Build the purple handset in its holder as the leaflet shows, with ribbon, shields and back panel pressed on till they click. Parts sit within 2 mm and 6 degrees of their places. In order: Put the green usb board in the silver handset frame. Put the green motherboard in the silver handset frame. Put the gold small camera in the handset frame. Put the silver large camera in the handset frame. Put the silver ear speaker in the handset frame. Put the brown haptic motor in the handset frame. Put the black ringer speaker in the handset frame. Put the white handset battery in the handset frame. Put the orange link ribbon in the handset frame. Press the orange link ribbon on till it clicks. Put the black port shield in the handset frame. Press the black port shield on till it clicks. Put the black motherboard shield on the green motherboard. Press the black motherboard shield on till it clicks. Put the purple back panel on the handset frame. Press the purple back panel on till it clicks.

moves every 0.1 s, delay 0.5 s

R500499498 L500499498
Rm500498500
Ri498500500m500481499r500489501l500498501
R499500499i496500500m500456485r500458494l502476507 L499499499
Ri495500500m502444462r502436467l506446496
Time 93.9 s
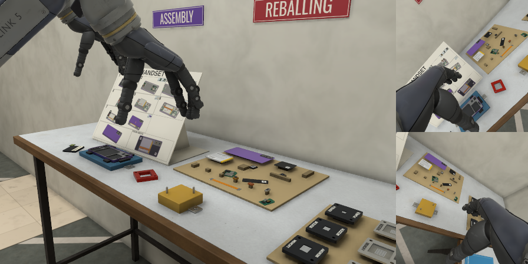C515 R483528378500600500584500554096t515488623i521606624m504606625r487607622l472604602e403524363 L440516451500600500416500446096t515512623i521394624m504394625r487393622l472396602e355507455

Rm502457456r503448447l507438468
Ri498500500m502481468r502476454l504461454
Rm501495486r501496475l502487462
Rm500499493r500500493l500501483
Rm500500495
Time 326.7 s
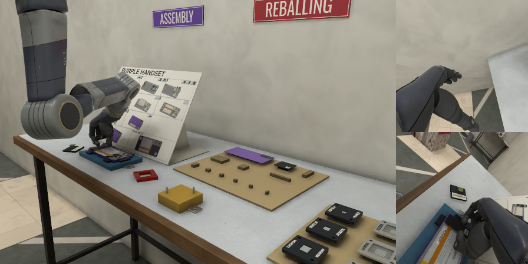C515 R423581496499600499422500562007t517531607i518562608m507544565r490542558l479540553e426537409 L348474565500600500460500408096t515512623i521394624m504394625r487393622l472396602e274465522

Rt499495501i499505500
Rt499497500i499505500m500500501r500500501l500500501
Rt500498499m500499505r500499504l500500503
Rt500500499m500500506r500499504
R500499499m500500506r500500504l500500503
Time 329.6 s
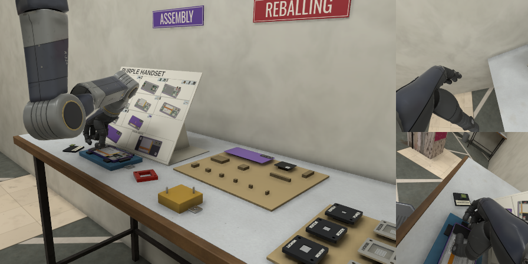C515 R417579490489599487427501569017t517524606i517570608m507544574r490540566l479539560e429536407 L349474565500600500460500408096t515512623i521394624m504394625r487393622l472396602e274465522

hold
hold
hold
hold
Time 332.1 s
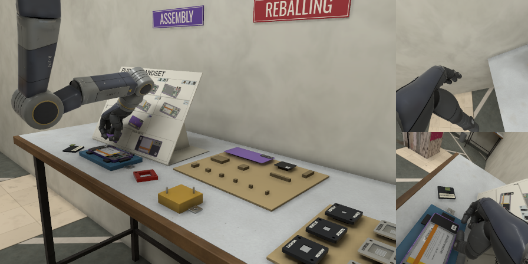C515 R428576500488598488428500569007t518531607i518562608m507544574r490540566l479539560e405536436 L348474565500600500460500408096t515512623i521394624m504394625r487393622l472396602e274465521

R499505500t500503500i500496499
R500505499t500503500
R501505498t500504500i500499500
R501504497t500504500i500499500
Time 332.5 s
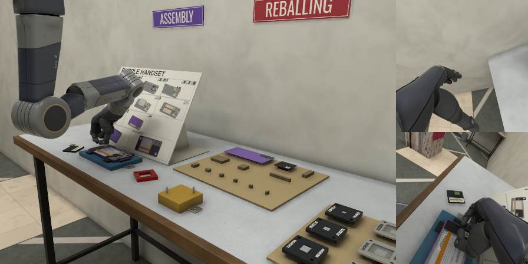C515 R421579495489599487428501569000t518535606i519557608m507544575r490540567l479539560e417538417 L348474565500600500460500408096t515512623i521394624m504394625r487393622l472396602e274465521

R502504497
R502507497t500503500
R501511498t501505497i501493496m500500499l501500499
R501515498t502515490i503484489m500500497r500500497l501500497
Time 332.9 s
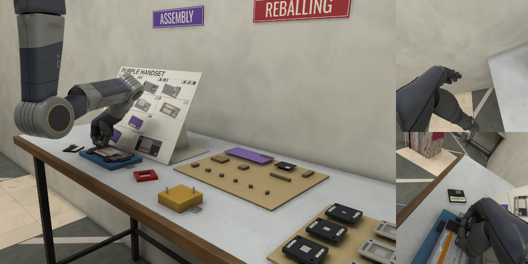C515 R421581495488598487428500569000t518538606i519552608m507544575r490540566l478539560e418538416 L348474566500600500460500408096t515512623i521394624m504394625r487393622l472396602e274465522

R501518498t504523483i505478482
R501518498t504524484m500500497r500500497
Ri505479485m500500497r500500497l501500497
Rm500500497
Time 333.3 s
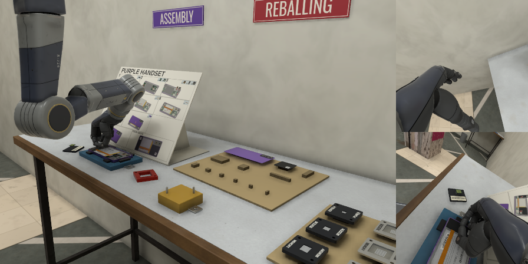C515 R421581494488599488428499569000t517540606i519552607m507544575r490540566l478539560e419538415 L348474565500600500460500408096t515512623i521394624m504394625r487393622l472396602e274465522

Rm500500497r500500497
Rm500500497r500500497l500500498
Rm500500497l500500498
R502516498m500500497r500501497l500500498
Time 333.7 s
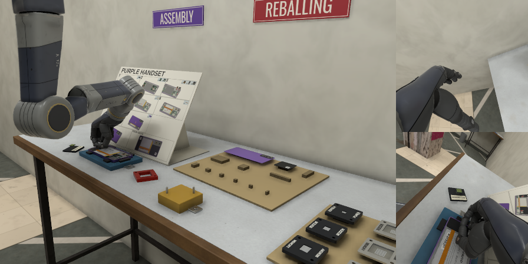C515 R421582495488599489428499570000t518540603i520551604m507544572r490540563l479539557e419538415 L348474565500600500460500408096t515512623i521394624m504394625r487393622l472396602e274465522

R502510498m500500497l500501498
R501504498i505479486
R501497498t503517490i503485491m500500501r500500502l500500501
R502492500t501505497i501498498m500498504r500499503l500501504
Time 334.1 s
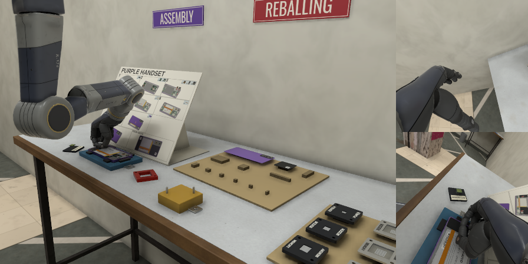C515 R421582495488599489428499570000t518540603i520551604m507544568r490540560l479539554e419538415 L348474565500600500460500408096t515512623i521394624m504394625r487393622l472396602e274465522

R509488507t500495501i499508501m499499508r499500507l500499504e467498535
R516488514t500493501i499509501m499500506e458493556
R517490515t500494502m500501506r500500504l501498503e474491552
R511494509i499504501m500500502r500500502e492495527
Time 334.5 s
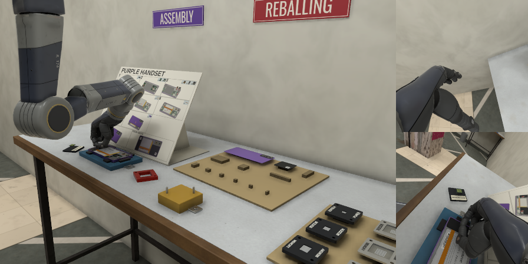C515 R421582495488599488428500569000t518541604i520550606m507544564r491541557l479540552e419539416 L348474565500600500460500408096t515512623i521394624m504394625r487393622l472396602e274465522

Rm500500502r500500502l500500502
hold
Rl500500501
Rl500500501
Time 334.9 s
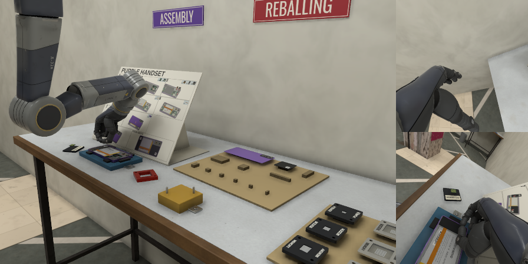C515 R425578498488598488428500569000t518538605i519556607m506543571r490540563l478539556e408538428 L348474565500600500460500408096t515512623i521394624m504394625r487393622l472396602e274465522

R500499499t500497500i500502500
R507491493500504500500t499489500i498510500
R516481485500508500500t498482501i497518500
R526481474500512500500t498483502i497517501
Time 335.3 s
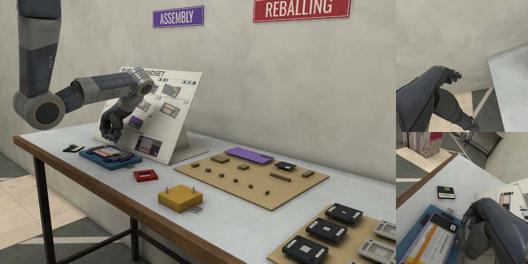C515 R428577501488598487428500569002t518535607i518560608m506543574r490540565l479538558e406536435 L348474566500600500460500408096t515512623i521394624m504394625r487393622l472396602e274465522

R535488466500516501500
R540495463500517500500
R541499463500517500500
R540500462500517500500
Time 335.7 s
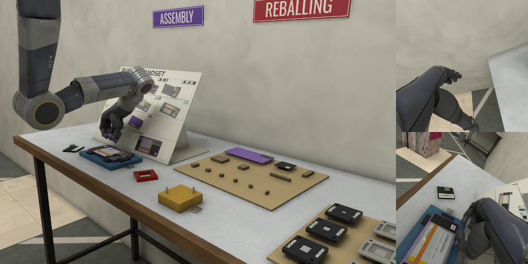C515 R428576500488598488428500570004t518533607i518561608m506543574r490540566l478539559e406537434 L348474565500600500460500408096t515512623i521394624m504394625r487393622l472396602e274465521

R540500462500518500500
R539501462500517500500
R539501463500517500500
R540500464500517500500
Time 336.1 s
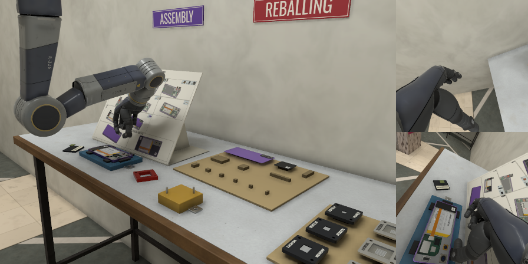C515 R443569487485599491447500585031t516515609i515579609m506543574r490540566l478539559e413538423 L348474565500600500460500408096t515512623i521394624m504394625r487393622l472396602e274465521

R542500465500517500500
R545501472500517500500
R549501480499517500500
R552500490499517500500
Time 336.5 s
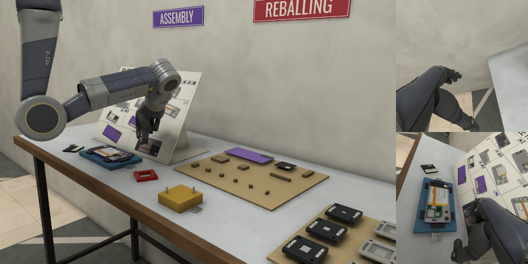C515 R461569471483598495471500596032t516515609i515580609m506543574r490540566l478539559e420537407 L349474565500600500460500408096t515512623i521394624m504394625r487393622l472396602e274465522

R553500499500517499500
R553500504500517499500e534489495
R553500505500518499500
R553500505500518499500
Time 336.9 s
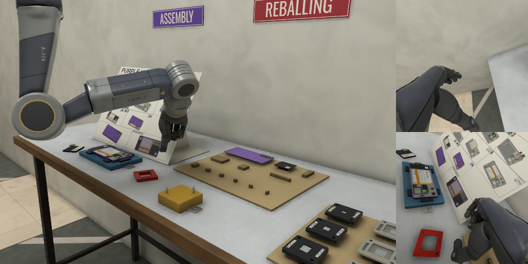C515 R476569458482598499494500600032t516515609i515580609m506543574r490540566l478539559e425535401 L348474565500600500460500408096t515512623i521394624m504394625r487393622l472396602e274465522

R552500505500517499500
R552500505500517499500
R552501505500518499500
R552501506500518499500e534478507
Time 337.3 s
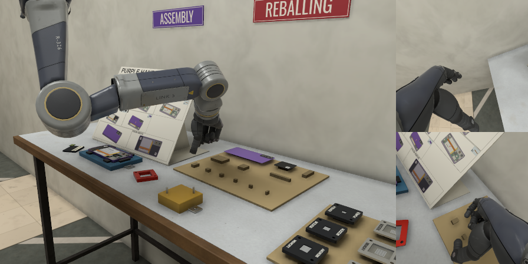C515 R502569455482598503522501597032t516515609i515580609m506543574r490540566l478539559e441530394 L349474565500600500460500408096t515512623i521394624m504394625r487393622l472396602e274465522

R552501505500517499500e534475509
R551502504500517499500
R548505504500517499500
R539510504500514499500e525480523
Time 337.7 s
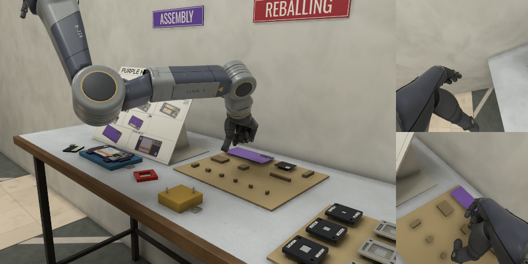C515 R526569457484598508547501588032t516515609i515580609m506543574r490540566l478539559e456523395 L349474565500600500460500408096t515512623i521394624m504394625r487393622l472396602e274465522

R528515502499511499500
R515514499499507499500
R504510498
R500505498
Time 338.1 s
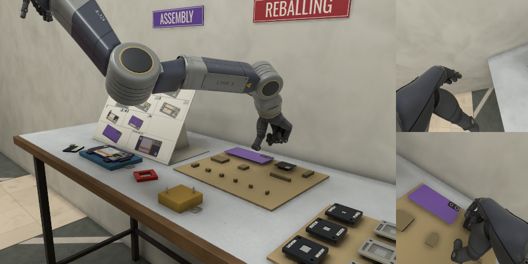C515 R550569460486598512569501573032t516515609i515580609m506543574r490540566l478539559e471513400 L349474565500600500460500408096t515512623i521394624m504394625r487393622l472396602e274465521

R498502499
hold
hold
hold
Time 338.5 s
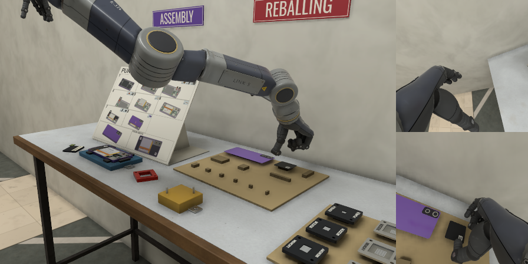C515 R563574462489598514580500560032t516515609i515580609m506543574r490540566l478539559e479506409 L349474565500600500460500408096t515512623i521394624m504394625r487393622l472396602e274465521

hold
hold
R497499500
hold
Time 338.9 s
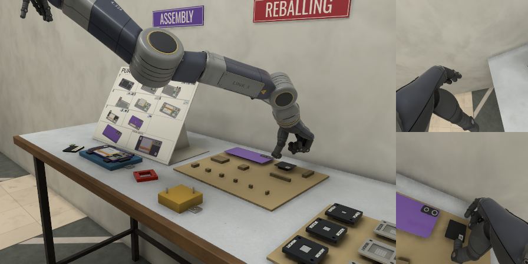C515 R563576461489598514580500560032t516515609i515580609m506543574r490540566l478539559e479507410 L349474565500600500460500408096t515512623i521394624m504394625r487393622l472396602e274465521

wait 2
R499505501e507491499
R499509503e512481498
R500507500e513478498
R500502498e508487499
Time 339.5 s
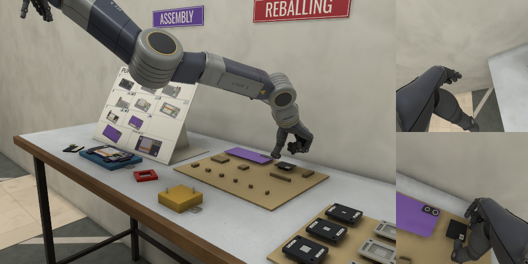C515 R563576462489598514580500560032t516515609i515580609m506543574r490540566l478539559e479507410 L349474565500600500460500408096t515512623i521394624m504394625r487393622l472396602e274465521

Re503496500
hold
hold
R499492500
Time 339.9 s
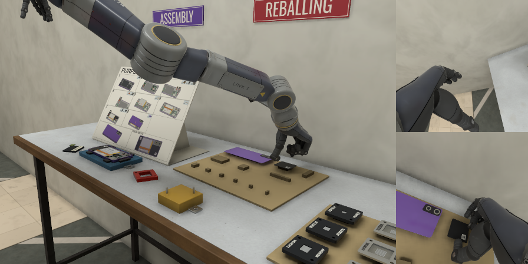C515 R563578462489598514580500560032t516515609i515580609m506543574r490540566l478539559e481503409 L349474565500600500460500408096t515512623i521394624m504394625r487393622l472396602e274465521

R499487501
R499489500
hold
hold
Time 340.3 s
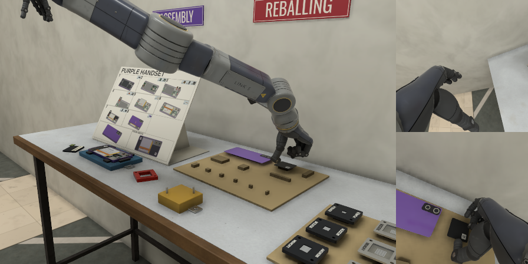C515 R563579462489598514580500560032t516515609i515580609m506543574r490540566l478539559e483500408 L349474565500600500460500408096t515512623i521394624m504394625r487393622l472396602e274465521

hold
hold
hold
R500499500
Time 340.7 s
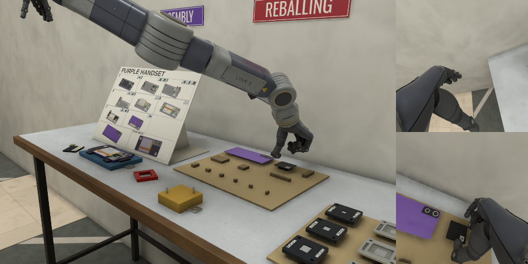C515 R563575462489598514580500560032t516515609i515580609m506543574r490540566l478539559e484498406 L349474565500600500460500408096t515512623i521394624m504394625r487393622l472396602e274465521

hold
R499498500
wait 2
R499487499
R499475499
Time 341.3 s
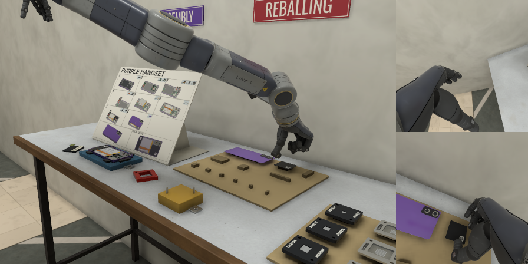C515 R563575462489598514580500560032t516515609i515580609m506543574r490540566l478539559e484498406 L349474565500600500460500408096t515512623i521394624m504394625r487393622l472396602e274465521

R499465499e501488484
R498460500e499495487
R499458500e497500491
R499460499e497502494
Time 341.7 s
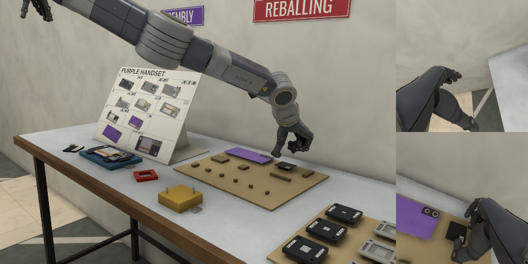C515 R563575462489598514580500560032t516515609i515580609m506543574r490540566l478539559e484498406 L349474565500600500460500408096t515512623i521394624m504394625r487393622l472396602e274465521

R499467499e498502498
R499475499e499502501
R499486500e500501502
hold
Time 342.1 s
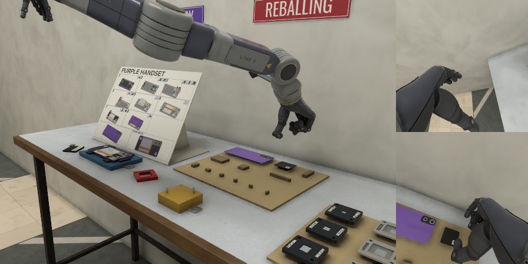C515 R563561462490598514580500560032t516515609i515580609m506543574r490540566l478539559e484494399 L349474565500600500460500408096t515512623i521394624m504394625r487393622l472396602e274465521

hold
R499499499
hold
R498500500
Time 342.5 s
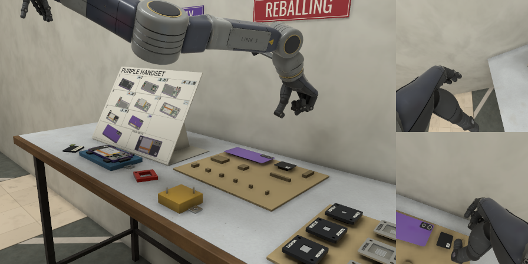C515 R563546462490598514580500560032t516515609i515580609m506543574r490540566l478539559e483495398 L349474565500600500460500408096t515512623i521394624m504394625r487393622l472396602e274465521

R497501503501500499500
R495504506503500499500
R491507509504500499500e496505496
R487510512506500499500e494506493
R482513514508501500500e491510492
R474515516511502502500e487514490
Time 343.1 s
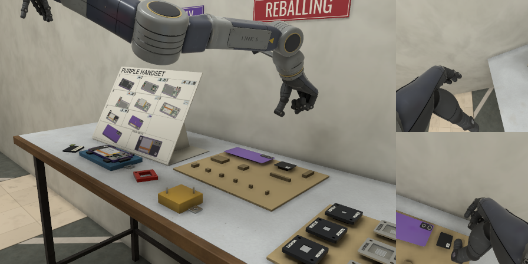C515 R563546463490598514580500560032t516515609i515580609m506543574r490540566l478539559e483495398 L349474565500600500460500408096t515512623i521394624m504394625r487393622l472396602e274465521

R467517517513504505500e484516487
R460516520515505508500e481518487
R453514524518505510500e478519487
R447510528521506512500e475520488
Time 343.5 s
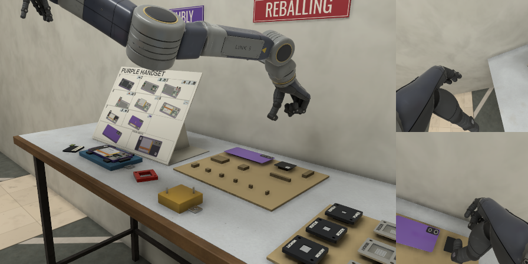C515 R559550468491597521580494560032t516515609i515580609m506543574r490540566l478539559e481497396 L349474565500600500460500408096t515512623i521394624m504394625r487393622l472396602e274465521

R441503532524507515500e472522489
R436494535526508517500e469523490
R434491528523506517500e466522491
R437497512514500513500e464517489
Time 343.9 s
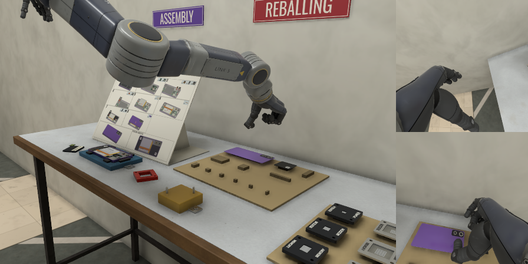C515 R544557477485590542584490553032t516515609i515580609m506543574r490540566l478539559e474504390 L349474565500600500460500408096t515512623i521394624m504394625r487393622l472396602e274465521

R441506497504494507500e465513488
R443509492499491503500e465511489
R444505493499489501500e465510492
R444498497500489500500e465509495
